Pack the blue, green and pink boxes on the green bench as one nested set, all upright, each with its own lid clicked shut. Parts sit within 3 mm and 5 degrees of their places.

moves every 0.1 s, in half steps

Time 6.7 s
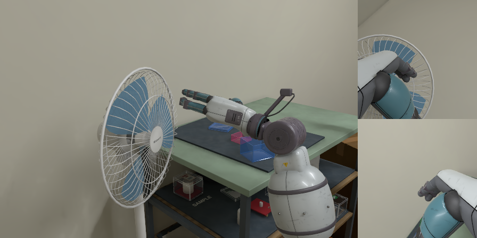C519 R692557577401503483483501599119t521486652i530630654m506630655e775660517 L519562480472502596593525527119t521513652i530370654m506370654e590673398

hold
E502510
E506535
E512566
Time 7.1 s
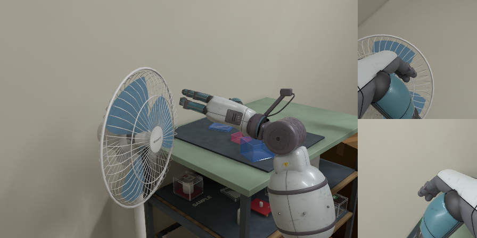C519 R692557577401503483483501599119t521486652i530630654m506630655e775660517 L519562481472502596593525527119t521513652i530370654m506370654e590673398

E516589
E517592
E513573
hold
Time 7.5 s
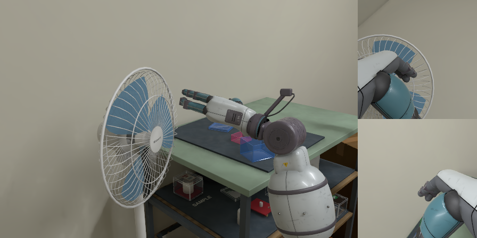C519 R692557577402503483483501599119t521486652i530630654m506630655e775660517 L519562481472502596593525527119t521513652i530370654m506370654e590673398

hold
hold
hold
hold
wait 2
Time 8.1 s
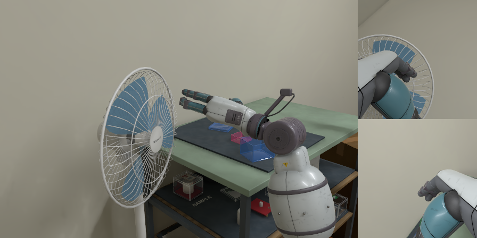C519 R692557577402503483483501599119t521486652i530630654m506630655e775660517 L519562481472502596593525527119t521513652i530370654m506370654e590673398

B498502504
B493509516
B486517533
B481524546
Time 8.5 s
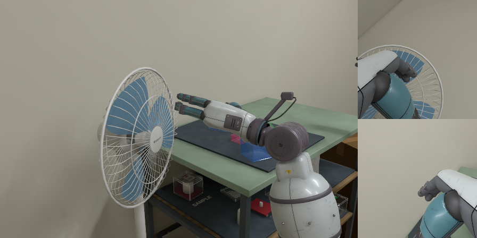C519 R681557571403502477477501597119t521486652i530630654m506630655e769660516 L514562465466502594591525533119t521514652i530370654m506370654e590673389

B478526551
B480525546
B485518535
B492509518
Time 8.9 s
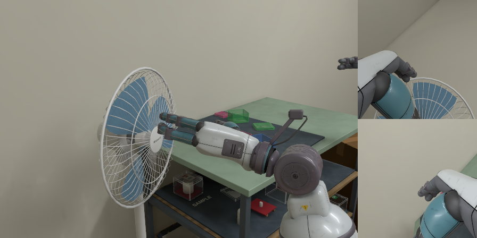C519 R659556555406503466466500594119t521486652i530630654m506630655e752660511 L506562430456502590587525542119t521514652i530370654m506370654e591673361

B498505507
B502508506
B504515513
B504522521
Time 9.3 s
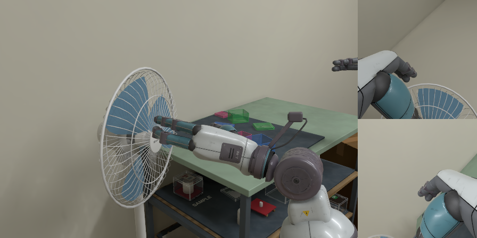C519 R651557551407502463463501593119t521486652i530630654m506630655e746660509 L502562421452502588585525546119t521514652i530370654m506370654e589673356

B503529526
B503533529
B504536531
B504536531
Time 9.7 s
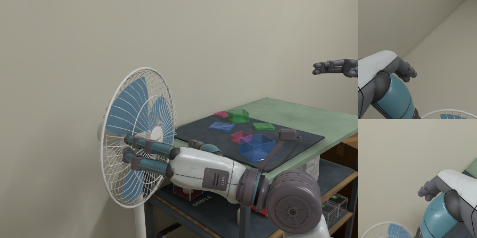C519 R628557536411503455455501589119t521486652i530630654m506630655e727660503 L490562394445502584581525553119t521514652i530370654m506370654e583673338

B504535530
B504531528
B503527524
B502521519
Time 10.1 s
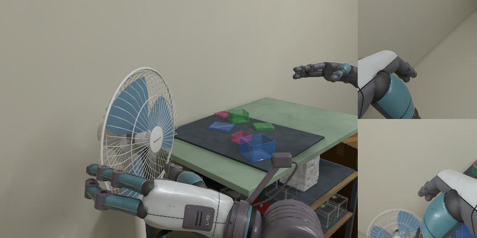C519 R607557521414503449449501586119t521486652i530630654m506630655e708660496 L480562369439502579577525558119t521514652i530370654m506370654e577673319

B502514513
B501507506
hold
hold
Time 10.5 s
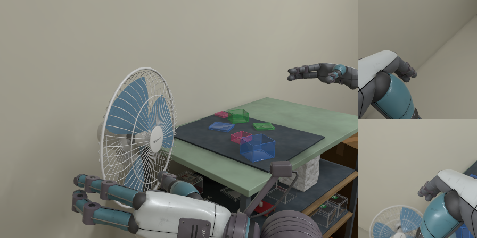C519 R603557518415503447447501585119t521486652i530630654m506630655e703660493 L479562364438502578576525560119t521514652i530370654m506370654e576673313

hold
hold
hold
hold
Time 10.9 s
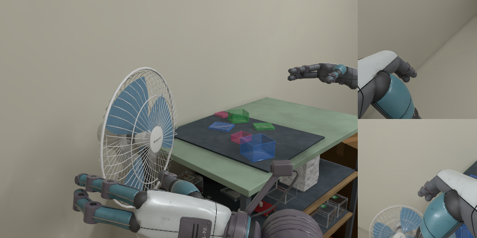C519 R603557518415503447447501585119t521486652i530630654m506630655e703660493 L479562364438502578576525560119t521514652i530370654m506370654e576673314

hold
hold
E488493
E462478
E428458
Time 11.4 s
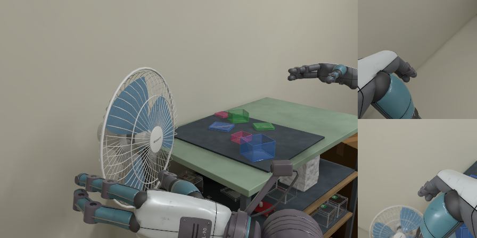C519 R603557518415503447447501585119t521486652i530630654m506630655e703660493 L479562364438502578576525560119t521514652i530370654m506370654e576673314

E394438
E369424
E356417
E358418
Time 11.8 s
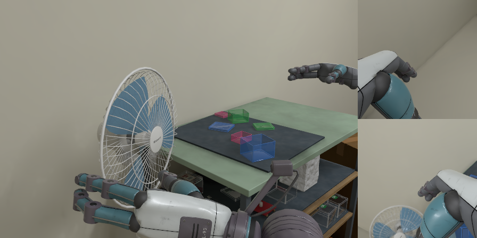C519 R603557518415503447447501585119t521486652i530630654m506630655e703660493 L479562364438502578576525560119t521514652i530370654m506370654e576673314

E374427
E403444
E440465
hold
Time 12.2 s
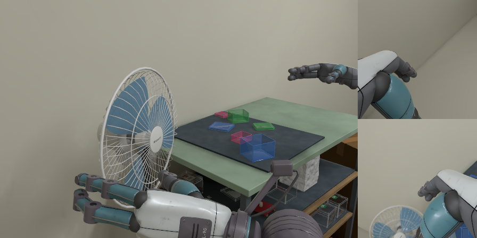C519 R603557518415503447447501585119t521486652i530630654m506630655e703660493 L479562364438502578576525560119t521514652i530370654m506370654e576673314

hold
hold
hold
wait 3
Ri499500500m500492500
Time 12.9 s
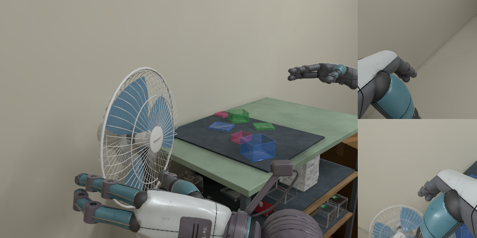C519 R603557518415503447447501585119t521486652i530630654m506630654e703660493 L479562364438502578576525560119t521514652i530370654m506370654e576673314

Ri496500500m500468494
Ri493500499m501438471
Ri493500499m502436445
hold
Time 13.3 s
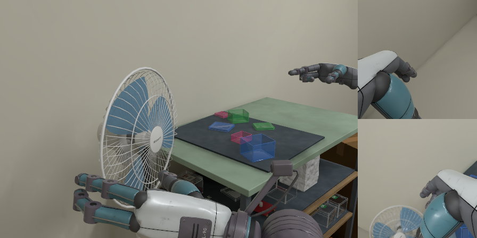C519 R603557518415503447447501585092t521486652i524629653m507569627e703660493 L479562364438502578576525560119t521514652i530370654m506370654e576673314

hold
Rm501497491
Rm501499493
hold
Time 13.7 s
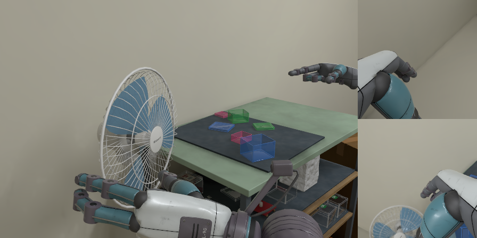C519 R603557518415503447447501585085t521486652i522629653m508555597e703660493 L479562364438502578576525560119t521514652i530370654m506370654e576673314

hold
R493502519t500501500i500495501
R485502539501504498500t500504501i500489502
R477506560504510495500t500507502i500487502
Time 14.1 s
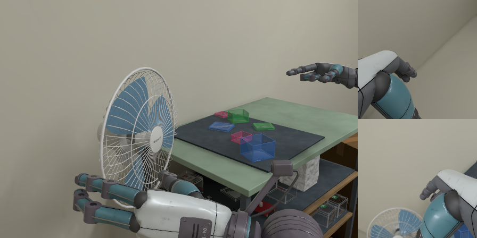C519 R601557523414504449449501586079t522488652i522622654m509555593e703659495 L479562364438502578576525560119t521514652i530370654m506370654e576673314

R472512573504516493500t500509501i500487501
R469520585505522489500t500511500i500489500e501478525
R465526590506528485500t500511500i500489500e501476527
R466528588507534481500t500510500i500496500e505472528
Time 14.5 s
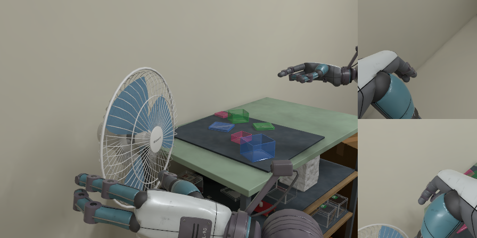C519 R594562541408513463463501593059t522501653i522607655m509555593e703654500 L479562364438502578576525560119t521514652i530370654m506370654e576673314

R467530582507536481500t500510500i500495500e505472526
R469530577507536481500t499500500i500499500e501472525
R469532575505536481500t500506500i500490500m500500498e497474526
R470532571503536480500t500500499i500499500m500500499e492470529
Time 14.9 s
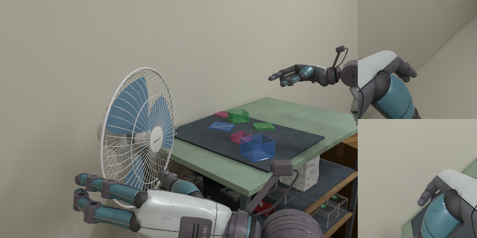C519 R588569558405527486486501599049t521508654i522601655m509555592e704649505 L479562364438502578576525560119t521514652i530370654m506370654e576673314

R471534569501536480500t500504500e487470532
R469532568501536480500i500501500m500500501e481468532
R469534568499538479500t500503500i500501500e475466532
R470534566499538479500e468464535
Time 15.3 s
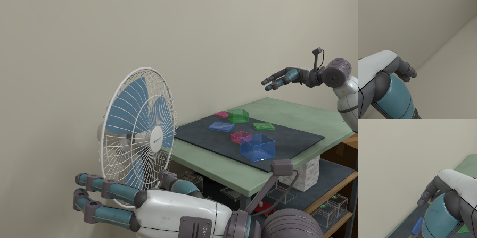C519 R583575571408539506507501600048t521510653i522602655m509555593e700642512 L479562364438502578576525560119t521514652i530370654m506370654e576673314

R470536566498536479500t500502500e461464535
R468536566496534478500e467454539
R465536567495534480500e482430549
R465538567495536480500e489414555
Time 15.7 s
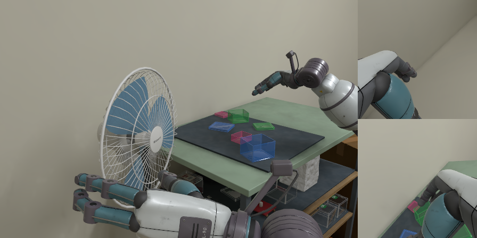C519 R575585587421554528534501594046t521512653i522603655m509555593e694633520 L479562364438502578576525560119t521514652i530370654m506370654e576673314

R467540570493536481500e488400559
R469538568492534483500e481396555
R471538569490532483500e469404545
R469540568490530485500e451420534
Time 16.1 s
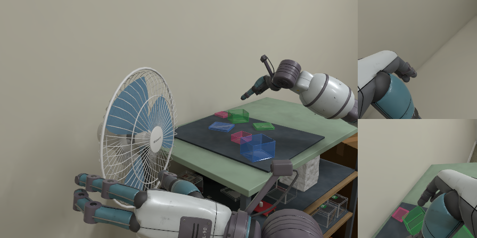C519 R570593602436565542555500584046t521512653i522603655m509555593e690613531 L479562364438502578576525560119t521514652i530370654m506370654e576673314

R468542570490528485500e437432526
R465546575490530485500e422442520
R463548583487530486500e405448514
R459552584487528488500e399452506
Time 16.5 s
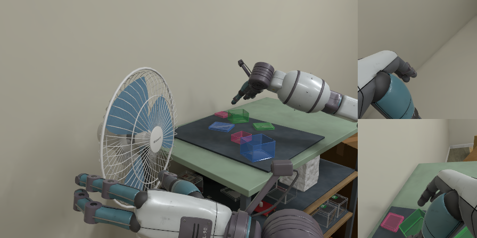C519 R563603618453574547571500570046t521512653i522603655m509555593e675601535 L479562364438502578576525560119t521514652i530370654m506370654e576673314

R461550581490524491500e404448503
R466544572494518492500e419446501
R473536561495512495500e432452498
R479528548e451462497
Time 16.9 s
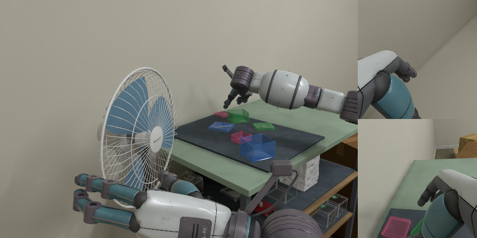C519 R558612633462579549579500562046t521512653i522603655m509555593e657590535 L479562364438502578576525560119t521514652i530370654m506370654e576673314

R485520533e467474499
R488512520500500500500e480486497
hold
hold
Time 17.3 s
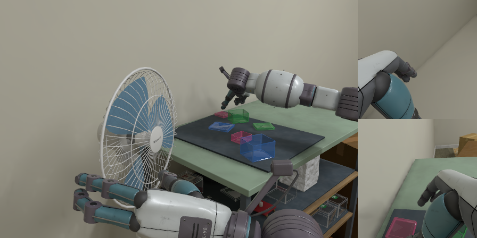C519 R556614636463579549579500561046t521512653i522603655m509555593e652586535 L479562364438502578576525560119t521514652i530370654m506370654e576673314

hold
hold
R488506513498500499500e478488496
R476514527496500499500e455476492
R468528535495500496500e436470485
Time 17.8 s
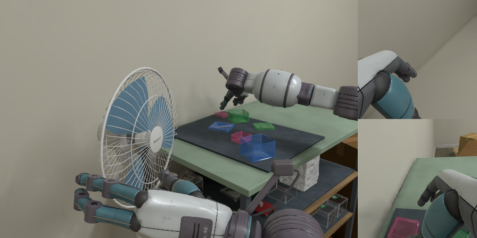C519 R554615639463580547579500561046t521512653i522603655m509555593e648584534 L479562364438502578576525560119t521514652i530370654m506370654e576673314

R468542533495500496500e429472481
R474544526497500497500e435478480
R483538518e450486484
R491526512e472494488
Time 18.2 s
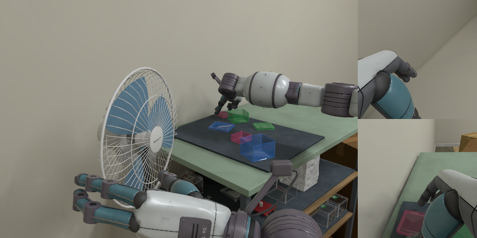C519 R549623644465582545579500561046t521512653i522603655m509555593e635580530 L479562364438502578576525560119t521514652i530370654m506370654e576673314

R496518507e483496495
hold
hold
hold
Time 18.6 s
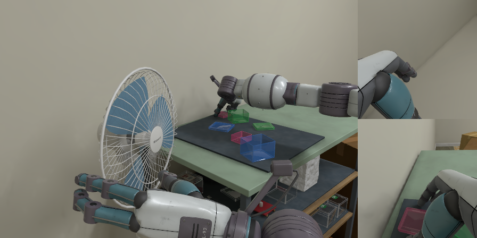C519 R548626645465582546579500561046t521512653i522603655m509555593e633579529 L479562364438502578576525560119t521514652i530370654m506370654e576673314

R500500500
Rt500502500i500499500
R500504500t500505500i500495500
R500506500t500508500i500492500
Rt500511500i500489500
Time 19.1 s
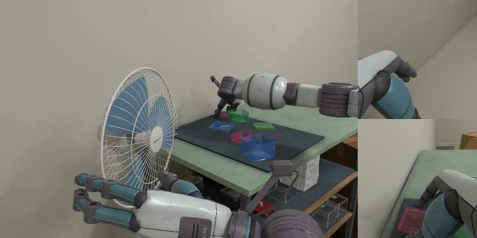C519 R548627645465582545579500561038t522517653i522597655m509555593e633580529 L479562364438502578576525560119t521514652i530370654m506370654e576673314

Rt500511500i500489500
Rt500510500i500495500
Rt500500499i500498499m500500499
R499504502t500503499i501494499m500500496
hold
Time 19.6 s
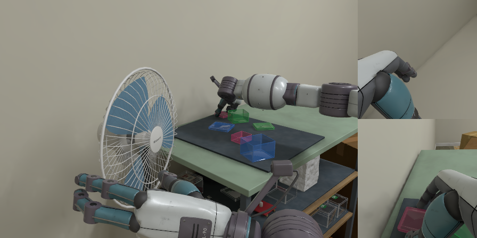C519 R548627645465582545579500561033t522520653i522593654m509555592e633580529 L479562364438502578576525560119t521514652i530370654m506370654e576673314

R498504499t500506499i501493499m500500496
Rm500500496
R500494500m500500496
R500480500m500500496
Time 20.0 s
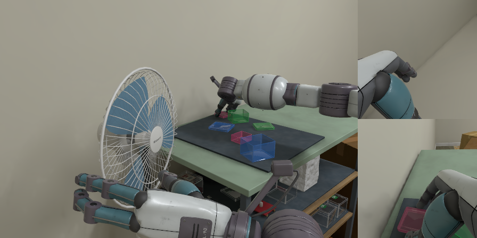C519 R548627645465582545579500561033t522520653i522592654m509555586e633580529 L479562364438502578576525560119t521514652i530370654m506370654e576673314

R500460500
R501446496500496500500t500506500m500500496
R502428492500492500500
R508416488500486500500
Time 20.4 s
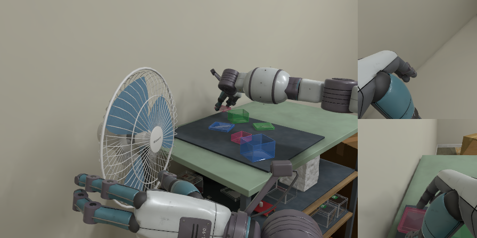C519 R548619645464582545578500563033t522520653i522592654m509555583e637575531 L479562364438502578576525560119t521514652i530370654m506370654e576673314

R510412478500478500500
R515420469500468500500
R516438465498462499500
R516458463498462499500
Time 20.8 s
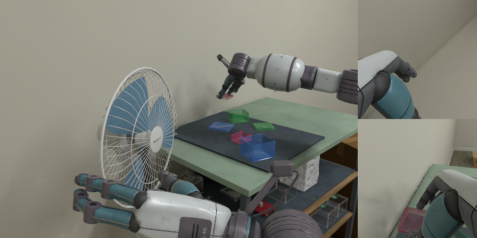C519 R550600639456582537564499577033t522520653i522592654m509555581e654570537 L479562364438502578576525560119t521514652i530370654m506370654e576673314

R514476462500460500500
R515486461499460502500
R517494461498460501500
R515500461498460501500
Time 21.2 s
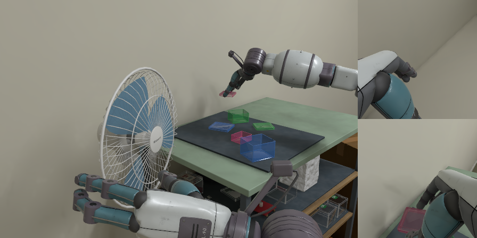C519 R553596630448582524541499591033t522520653i522592654m509555581e672570539 L479562364438502578576525560119t521514652i530370654m506370654e576673314

R513506460500460500500
R513510460500460500500
R515514461498460501500
R515518459498460501500
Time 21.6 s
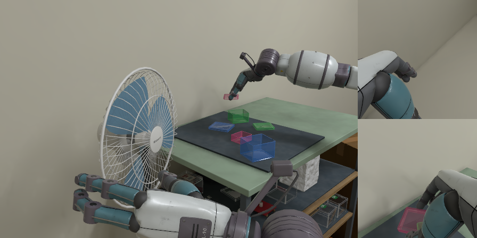C519 R556598621444582509514499599033t522520653i522592654m509555581e686571540 L479562364438502578576525560119t521514652i530370654m506370654e576673314

R515520459499460502500
R513522458500460500500
R514526456498460499500
R513526454498460501500
